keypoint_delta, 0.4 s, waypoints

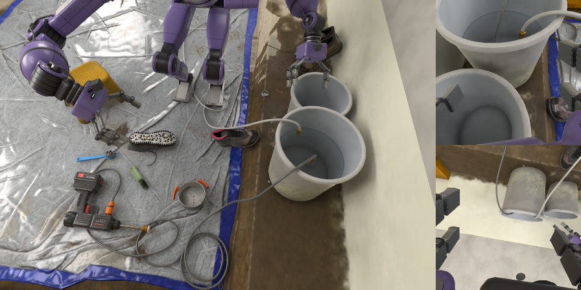R -248 687 457, 78 60 -15, 20 -1 98, 127. L 382 788 712, -2 60 -80, -99 -13 -8, 128. Camera 1265, 2 87 49, 100 -3 0

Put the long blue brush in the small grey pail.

R447597542475533558459535437 L500500500
